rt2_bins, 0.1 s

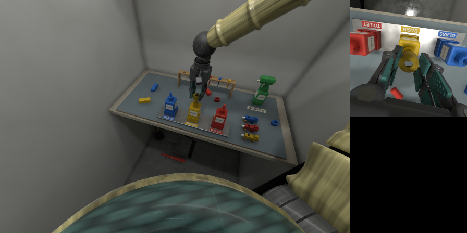R 604 -239 207, 0 0 -100, 67 74 0, 34. Camera 125 -18 642, 63 -15 -76, -22 -97 0

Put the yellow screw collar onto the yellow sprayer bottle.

0 128 128 122 128 128 128 186
